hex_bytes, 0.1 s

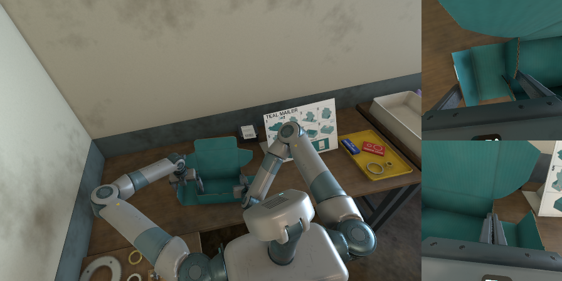R 52 1041 741, -8 47 88, 100 1 9, 2. L -232 1080 698, 10 99 0, 99 -10 3, 121. Base. Camera 1101, -8 71 70, 99 11 0

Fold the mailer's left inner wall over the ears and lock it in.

800800800800800800FF38008008008008008000D1800800800
